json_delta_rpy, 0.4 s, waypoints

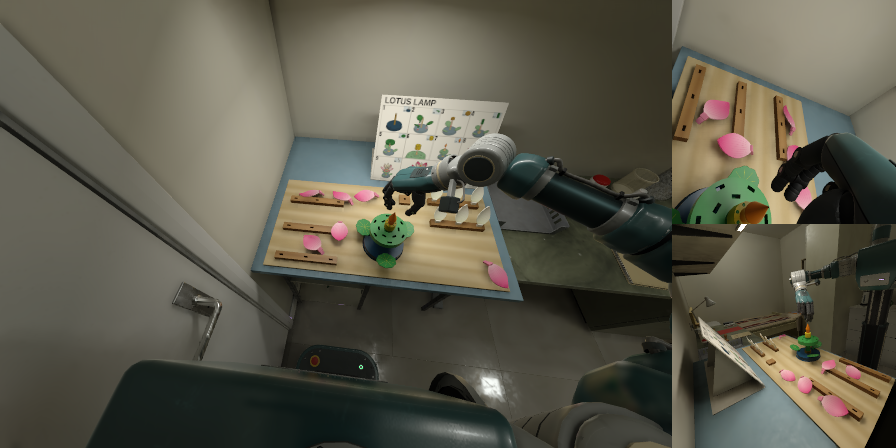R 477 -119 222, 1 -2 -100, 45 89 -1, 32, tips 15 23 124, 24 70 126, 6 70 125, -10 40 66, -22 39 60. Base. Head 7 58. Camera 122 3 683, 53 6 -85, 11 -99 0

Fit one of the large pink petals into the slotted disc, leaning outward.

{"arm": {"position": {"x": -0.1, "y": -0.7, "z": 16.5}, "rotation": {"roll": 0.0, "pitch": 0.1, "yaw": 0.0}, "thumb": {"thumb_x": 0.1, "thumb_y": -0.1, "thumb_z": 0.0}, "index": {"index_x": 0.0, "index_y": 0.1, "index_z": 0.0}, "middle": {"middle_x": 0.0, "middle_y": 0.1, "middle_z": 0.0}, "ring": {"ring_x": -0.1, "ring_y": 0.4, "ring_z": -0.8}, "little": {"little_x": 0.2, "little_y": 0.0, "little_z": 0.1}}, "base": {"forward": 0.1, "left": 0.0, "turn_left": 0.0}}
